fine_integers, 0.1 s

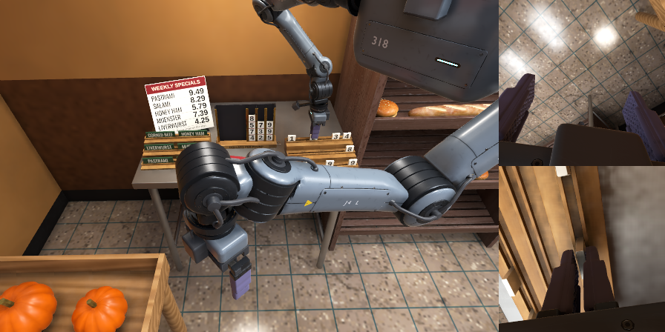R -171 -381 92, 0 0 -100, -61 -79 0, 11. L 568 -3 392, 0 0 -100, 0 -100 0, 94. Base. Camera 696 232 857, -47 -57 -68, -76 65 -2
-17098,-38147,9187,29704,-10210,-74,1083,56847,-275,39159,31413,0,15,9400,0,0,0

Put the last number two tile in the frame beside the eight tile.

-17147,-38141,9225,29704,-10209,-79,0,56832,-276,39155,31412,0,12,9400,-6,6,-3
